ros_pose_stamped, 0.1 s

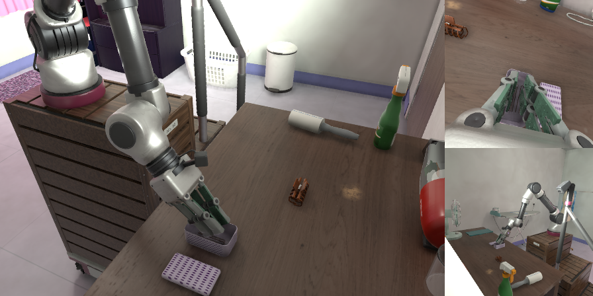R 510 504 59, 2 66 -75, 100 -2 0, 15. Camera 928 717 583, -74 -34 -59, -41 91 -1
pose: {position: {x: 0.5103, y: 0.5044, z: 0.0591}, orientation: {x: -0.669, y: -0.654, z: -0.253, w: 0.246}}
gripper: {position: 0.0154}

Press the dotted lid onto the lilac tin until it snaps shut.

pose: {position: {x: 0.5222, y: 0.5025, z: 0.1004}, orientation: {x: -0.669, y: -0.654, z: -0.253, w: 0.247}}
gripper: {position: 0.0455}
